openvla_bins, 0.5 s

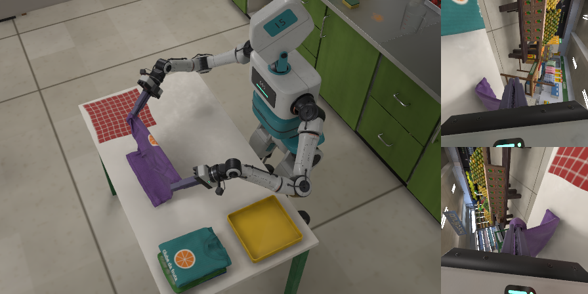R -392 -156 2117, -49 86 -18, 42 41 81, 5. L -184 161 1852, -90 31 30, -41 -40 -82, 4. Base. Camera 2557, -1 -64 -77

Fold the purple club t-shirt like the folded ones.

174 139 176 138 146 114 4 174 139 176 138 144 115 0 128 128 128
